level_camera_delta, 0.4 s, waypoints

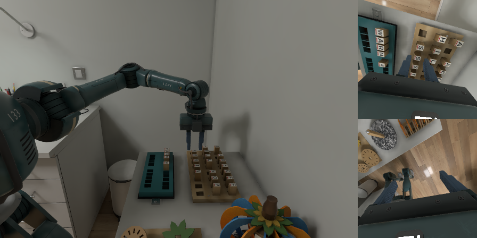R -208 142 -50, 0 100 0, -22 0 -97, 110. L 62 365 661, 0 100 -1, 100 0 3, 32. Base. Camera 432, 0 36 93, 100 -1 0

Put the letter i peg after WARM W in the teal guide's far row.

R500500500 L549513527500500499500
